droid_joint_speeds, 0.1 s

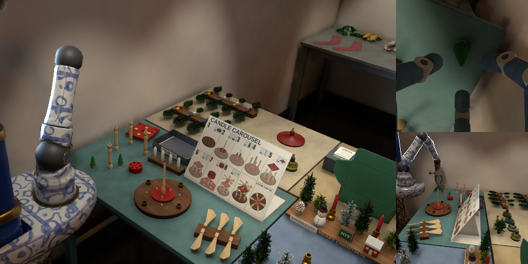R joints -26 29 28 122 -24 35 -9, 308 294 830, 0 0 -100, 16 99 0, 45, tips 0 -31 146, 26 15 146, -27 16 146. Torso joints 492. Base. Camera -660 -1124 1937, 70 50 -51, 62 -78 9

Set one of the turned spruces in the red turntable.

[-0.10, 0.14, -0.10, 0.00, -0.11, -0.13, 0.10, 0.70, 0.000, 0.022, 0.002, -0.023, -0.012, 0.000, 0.015, -0.007, 0.001, 0.000, 0.000, 0.000, 0.00]
